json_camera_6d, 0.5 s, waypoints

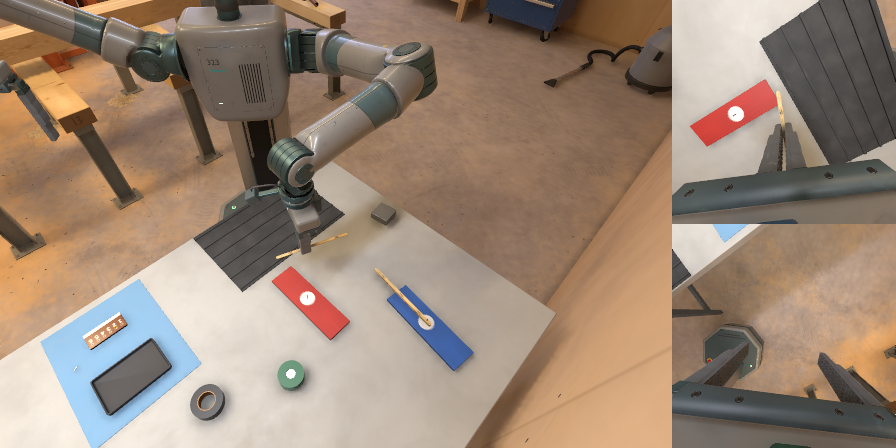R -724 -203 841, 0 63 77, -100 6 -5, 128. L -73 52 854, 2 62 78, -38 -72 58, 6. Base. Camera 1608, 0 -63 -77
{"right": {"position": [-0.724, -0.203, 0.841], "rotation": [0.079, 0.772, -0.631, -0.997, 0.063, -0.047], "gripper": 0.128}, "left": {"position": [-0.073, 0.052, 0.854], "rotation": [-0.924, 0.309, -0.226, -0.383, -0.719, 0.580], "gripper": 0.006}, "base": [0.000, 0.000, 0.000]}

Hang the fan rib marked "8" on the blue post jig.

{"right": {"position": [-0.724, -0.203, 0.841], "rotation": [0.079, 0.771, -0.631, -0.997, 0.063, -0.048], "gripper": 0.128}, "left": {"position": [0.016, 0.089, 0.823], "rotation": [-0.444, 0.716, -0.539, -0.896, -0.342, 0.283], "gripper": 0.005}, "base": [0.000, 0.000, 0.000]}
